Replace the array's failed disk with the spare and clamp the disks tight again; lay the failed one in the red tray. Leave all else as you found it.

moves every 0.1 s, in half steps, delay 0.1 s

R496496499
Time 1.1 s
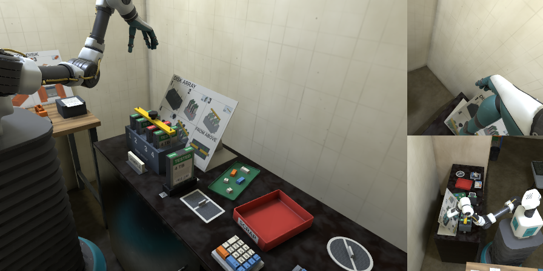C530 R433564550500600500556500583096t515488623i521606624m504606625r487607622l472604602e389578496

R496490499
R496474499e501478498
R496456499e500460496
R496444499e500446494
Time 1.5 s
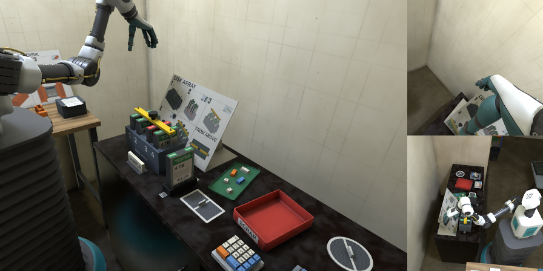C530 R433559550500600500556500583096t515488623i521606624m504606625r487607622l472604602e389574496

R496448499e500450494
R498458499e498458493
R497476501e497472492
R497492501
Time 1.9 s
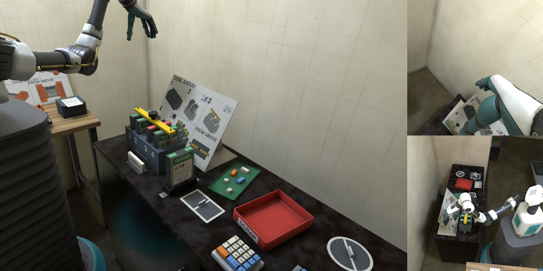C530 R433551550500600500556500583096t515488623i521606624m504606625r487607622l472604602e389565495

hold
hold
hold
hold
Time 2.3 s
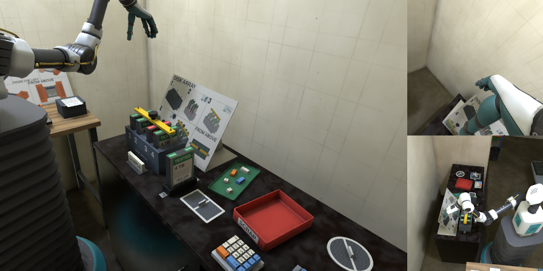C530 R433552550500600500556500583096t515488623i521606624m504606625r487607622l472604602e389565494

hold
B495499503
B485497508
B473495514
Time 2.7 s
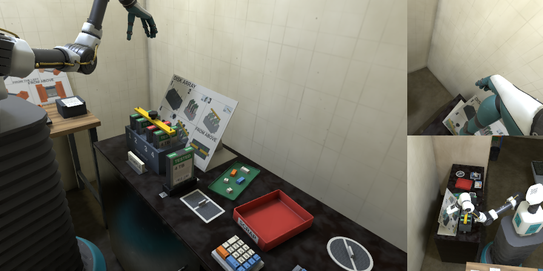C530 R431552550499600499555501583096t515488623i521606624m504606625r487607622l472604602e387565493

B461493520
B452491525
B445489529
B440488532
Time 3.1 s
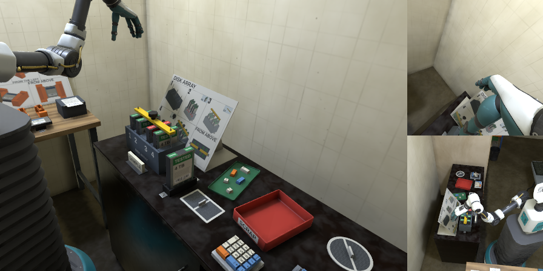C530 R414551537500600500549500587096t515488623i521606624m504606625r487607622l472604602e375565478

B437487533
B437487533
B438487533
B442488531
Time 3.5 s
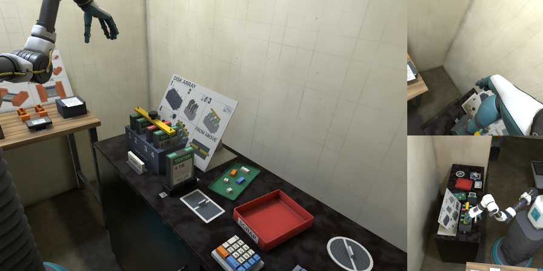C530 R394551519500600500540500592096t515488623i521606624m504606625r487607622l472604602e361565456

B448490528
B456491524
B465493518
B476496512
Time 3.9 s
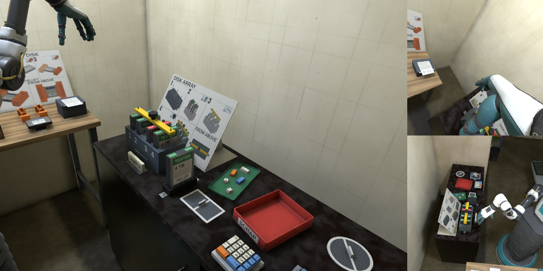C530 R380551504500600500533500594096t515488623i521606624m504606625r487607622l472604602e352565440

B488498506
hold
hold
hold
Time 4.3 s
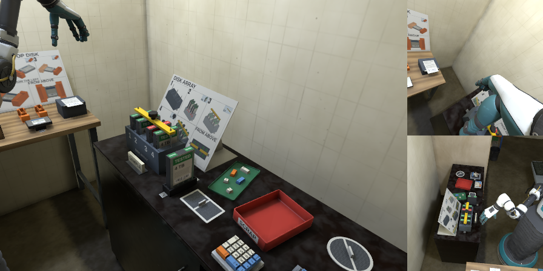C530 R379552503500600500532500595096t515488623i521606624m504606625r487607622l472604602e351565437

hold
hold
hold
hold
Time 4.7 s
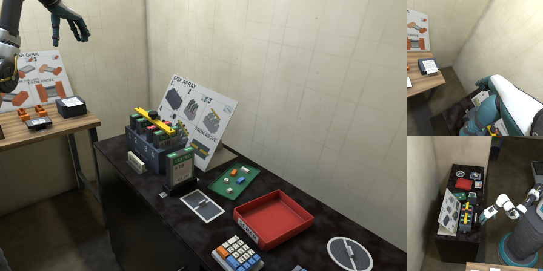C530 R379551502500600500532500595096t515488623i521606624m504606625r487607622l472604602e351565437

hold
hold
hold
hold
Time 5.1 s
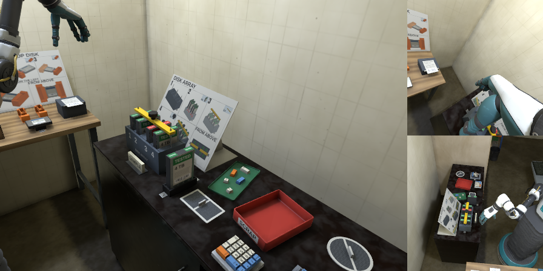C530 R379551503500600500532500595096t515488623i521606624m504606625r487607622l472604602e351565437

R500498497
R506504499
R520512503503502500500
R536524505504504501500
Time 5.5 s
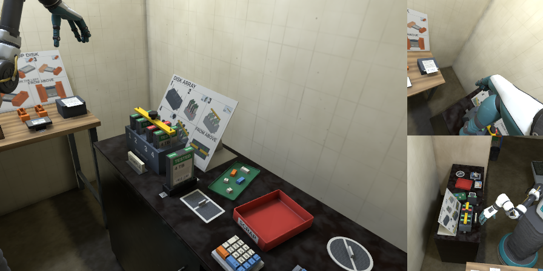C530 R381553503500600500532500595096t515488623i521606624m504606625r487607622l472604602e352566437

R554536505506506499500
R570546503508508499500
R584554501510510497500
R596562495510512497500
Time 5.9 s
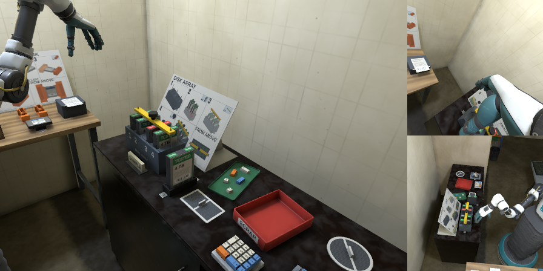C530 R395562504500600505537495593096t515488623i521606624m504606625r487607622l472604602e361574434

R607568487511512496500
R616572479513512492500
R623574469513512490500
R624572460514510488500
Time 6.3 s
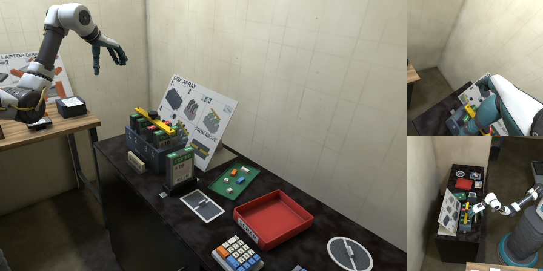C530 R418577501506599513544486588096t515488623i521606624m504606625r487607622l472604602e375587424

R621566451514510485500
R620560442512508484500
R613550435512506481500
R607540430512504481500
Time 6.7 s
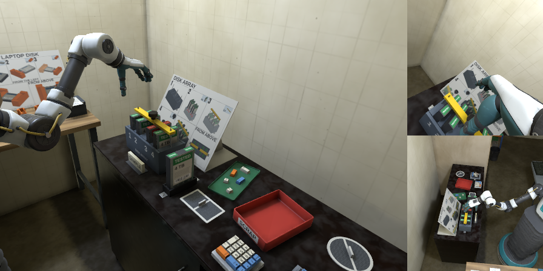C530 R444590490517596521547474584096t515488623i521606624m504606625r487607622l472604602e391598407

R593530429512502481500
R581520431510498480500
R568512436508496479500
R554504441507494480500
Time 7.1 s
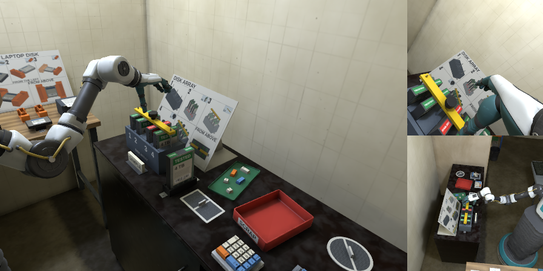C530 R462595477530592527542462582096t515488623i521606624m504606625r487607622l472604602e404602385

R542498447505492484500
R535494454504490485500
R524490461505490486500
R517490468504490488500
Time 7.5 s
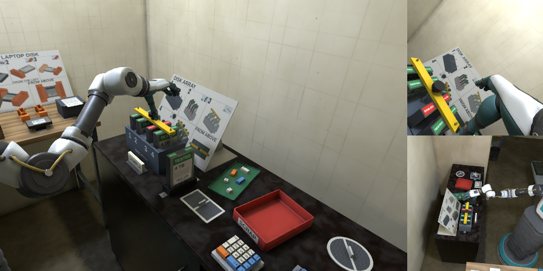C530 R470595468537587533532455583096t515488623i521606624m504606625r487607622l472604602e413599367

R509488474502492491500
R504490481500492493500
R500492487501494496500
R499494492501496496500
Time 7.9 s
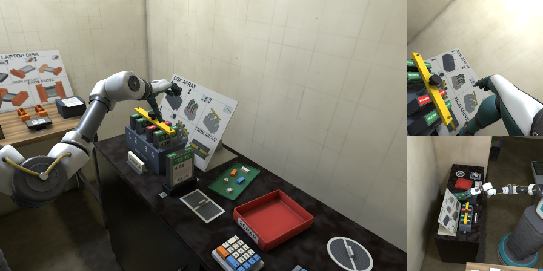C530 R472593464540584536525453584096t515488623i521606624m504606625r487607622l472604602e418595358

R498494496
hold
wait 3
R497496498
R496494499
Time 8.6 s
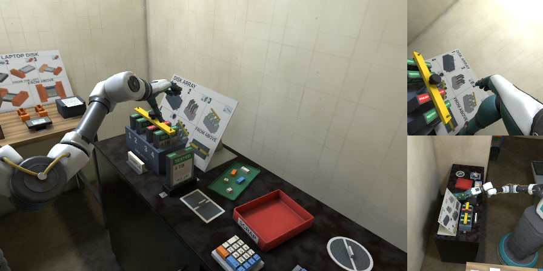C530 R472593463541584536524452585096t515488623i521606624m504606625r487607622l472604602e418595357

R496494499
R496494499
hold
hold
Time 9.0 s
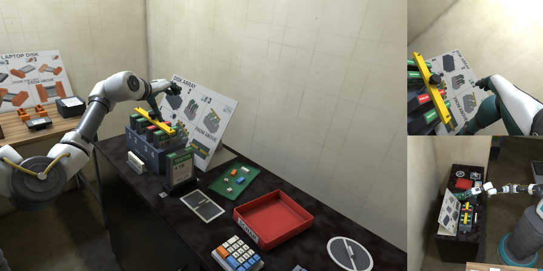C530 R472593463541584536524452585096t515488623i521606624m504606625r487607622l472604602e418594357

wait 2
Ri501500500r500487501l500497502
Ri502500500m501500500r500460494l502476507
Ri502500500m502500500r502439468l506444494
Rm502500500r503449451l507439465
Rr502475457l504462454
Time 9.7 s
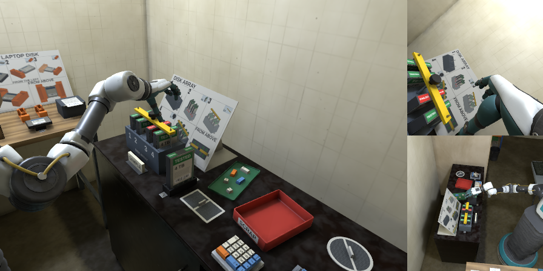C530 R472593463541584536524452585096t515488623i523605624m505606625r488552603l476561605e418594357

Rr501495478l501491465
Rl500500488
Rt500502501i501497501m500498500r500501494l501501495
R495498504502504501500t500512501i501485501m500488500
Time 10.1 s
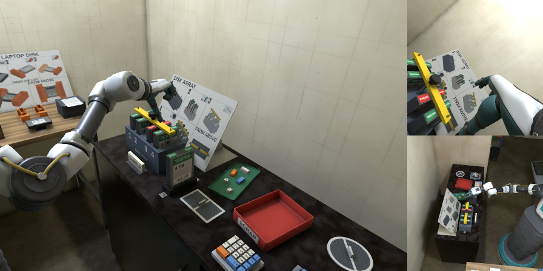C530 R472593463541584536524452585096t515488623i523605624m506606625r490540571l478538562e418594357

R492500511504512505500t500511501
R487504518503522510500t500513501i500489500m500488500
R484508525503532512500t500512500i500490500m500488500
R481508528504536515500t500512500i500488500m500488500
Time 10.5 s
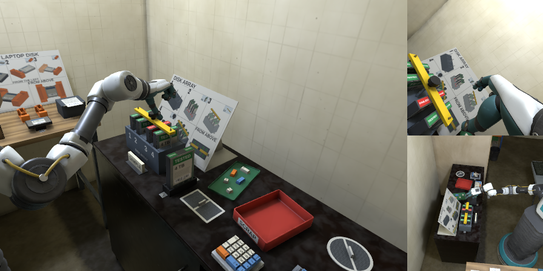C530 R470594465540585533535452581075t515502625i524590626m506593625r490540566l479539560e412601366

R480508530504538515500t500511500m500488500
R481508528504538515500i499498500m500497500l500500499
R481508528502538517500t500499500i500499500m500499500
R482506527502538517500t500500499i500498500m500498500
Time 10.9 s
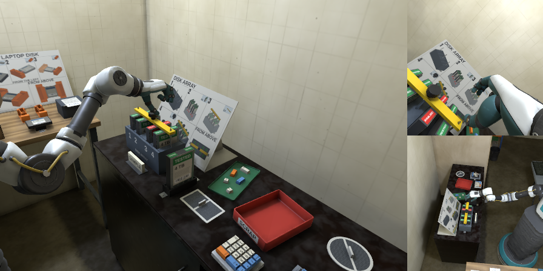C530 R467596471538589525560455567052t515514625i524580626m506581625r490540566l479539559e400606384

R482506527500538517500t501516498i499490499m500490498r500500498l500500499
R482508527500536517500t500501500i500499500m500499500r501500500l500500501
R481506528500536517500t500499500m500501500r500500501l500500501
R482506527498536519500m500503501r500500501
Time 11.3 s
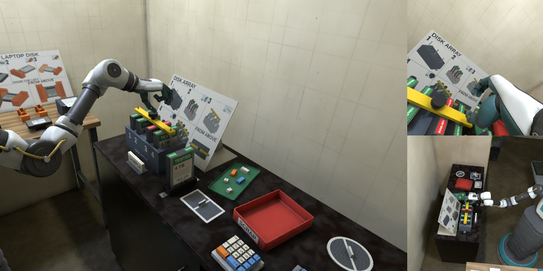C530 R464599476532593517580464548042t516519624i523575625m506577625r490540565l478539559e392603400

R484506528498536519500
R485506526497536520500
R484508525497536520500
R485506524497534520500
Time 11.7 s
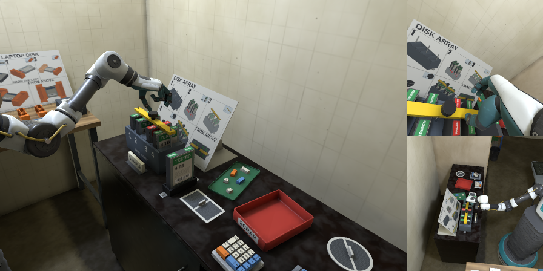C530 R461601482522597508594477526049t515515624i524578626m506579625r490540566l478539560e387595413

R485506524497534520500
R486506525496534522500
R486506525494532521500
R488504519495526516500
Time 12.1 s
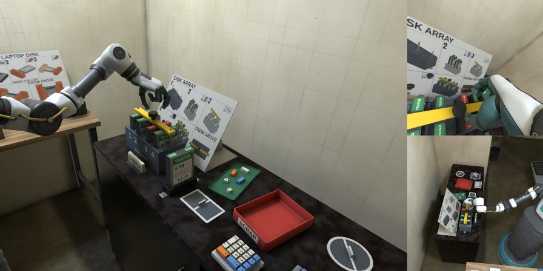C530 R458604487508600503600492504049t515515624i524578626m506579625r490540566l478539560e386581423

R490502513498520513500
hold
R496496499500504503500
R497496498
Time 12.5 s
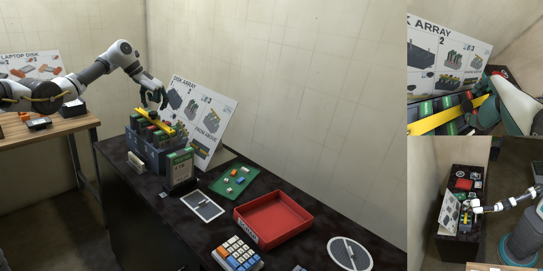C530 R456605490500600500600500492049t515515624i524578626m506578625r490540566l478539560e387574426

hold
hold
hold
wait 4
R495496496
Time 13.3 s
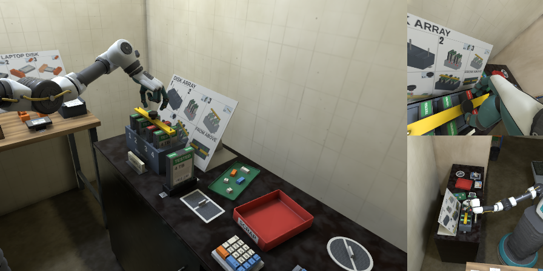C530 R456605490500600500600500492049t515515624i524578626m506578625r490540566l478539560e387574426

hold
hold
hold
R491510496t500502500i500499500m500499500
R486526495t500511499i500495499m500495499r500500499l501500499
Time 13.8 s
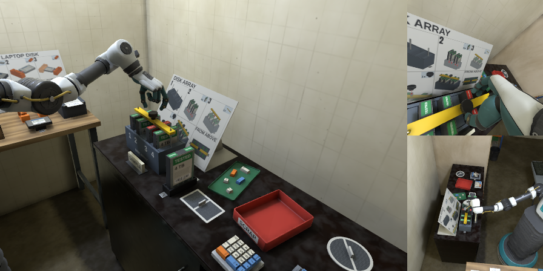C530 R456605489500600500600500492049t515515624i524578626m506578625r490540566l478539560e386575426

R488538496t500503500i500497500m500497500r499500500l501500500
R494534498t501512499i499493499m500494499r500500499l500500499
R497520498t500497501i500501501m500500501r500500501l500500501
Ri500502500m500501500l500500501
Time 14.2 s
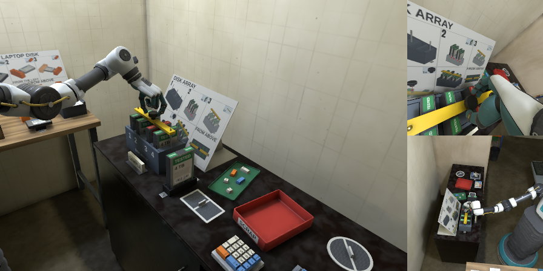C530 R455612489500600500600500492034t516524624i523572625m506573625r490540566l479539559e385579424

Rl501500500
Rt500504500i500493500m500494500
Rt500504500i500498500m500498500r500500499l500500499
Rt501517497i499493499m500493498r500500498l500500498
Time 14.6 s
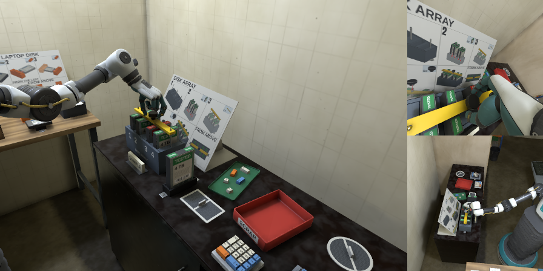C530 R455612489500600500600500492036t515521625i524572626m506572625r490540567l479539560e385579424

Rt502528491i499487496m500488495r500500497l500500497
Rt503531489i498484496m500486495r500500497
Rt502523492i499487497m500490497r500500497l501501497
R497494498500500500500t502525491i498485496m500488496r500500497
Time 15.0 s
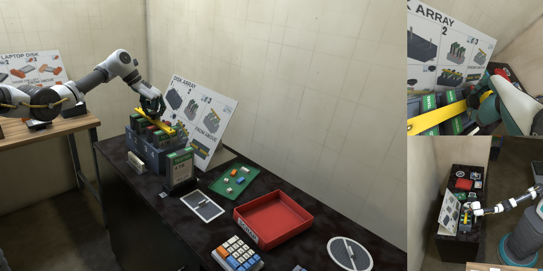C530 R455613489500600500600500492028t515528624i524571625m506569624r490540563l479539557e385579424

Rr500500497l501501498
Rt502526490r500500497l500500498
Rt503527490i498484496m499487496l500500498
Rt503528490r500501497l500500498
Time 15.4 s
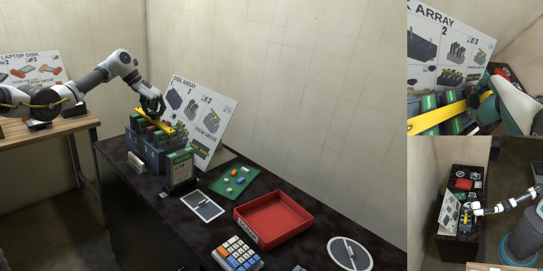C530 R455613489500600500600500492028t516528624i524571625m506569624r490540559l479540554e385579424

Rt503528489l500501498
Rt503529488i498483495m500486495
R497494498500494500500t503530488r500501499l500501499
R498494499500466500500t503531488i497482495l500501499
